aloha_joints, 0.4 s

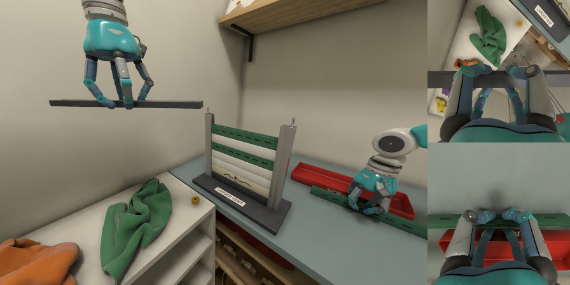R joints 39 76 -69 81 87 -55 21, 408 -532 24, 3 1 -100, 99 -14 3, 20, tips 0 -17 122, 17 0 123, 0 17 123, -16 0 123. L joints 94 37 -70 82 -82 95 1, 495 94 337, 0 -1 -100, 44 -90 1, 36, tips 0 25 122, 25 0 122, 0 -25 122, -24 0 122. Torso joints 511. Base. Head -12 21. Camera 168 -19 364, 91 -19 -36, -20 -98 0
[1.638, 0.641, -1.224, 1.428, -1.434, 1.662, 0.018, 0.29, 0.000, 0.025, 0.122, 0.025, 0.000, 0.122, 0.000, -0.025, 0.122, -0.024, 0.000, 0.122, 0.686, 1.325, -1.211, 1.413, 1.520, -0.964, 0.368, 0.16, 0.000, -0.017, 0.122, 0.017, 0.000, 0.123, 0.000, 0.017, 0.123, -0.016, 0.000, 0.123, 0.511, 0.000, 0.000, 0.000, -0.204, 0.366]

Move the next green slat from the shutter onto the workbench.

[1.639, 0.642, -1.224, 1.428, -1.433, 1.663, 0.019, 0.17, 0.000, 0.004, 0.112, -0.003, 0.003, 0.107, -0.002, 0.004, 0.106, 0.006, 0.003, 0.105, 0.725, 1.415, -1.177, 1.538, 1.536, -1.037, 0.421, 0.23, 0.000, -0.022, 0.123, 0.021, 0.000, 0.123, 0.000, 0.021, 0.123, -0.021, 0.000, 0.123, 0.511, 0.000, 0.000, 0.000, -0.205, 0.366]
